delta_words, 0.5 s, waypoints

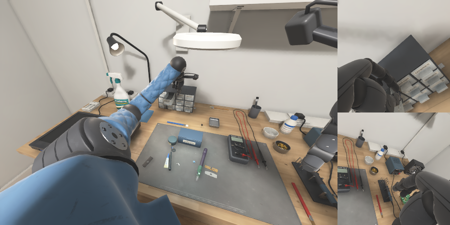R 249 155 129, 0 100 0, 88 0 48, 96, tips 17 -13 122, 29 106 124, 6 107 125, -18 107 121. L 54 334 677, -10 99 7, -16 5 -99, 0, tips 21 -52 119, 26 -74 126, 6 -44 75, -13 -40 67. Camera 507, 0 58 82, 100 0 0

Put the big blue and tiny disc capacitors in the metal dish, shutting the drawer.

R right 0 tipaway 0 L right 111 down 31 near 43 cw 10 tipright 1t501496498i499504499m500500500r500500500
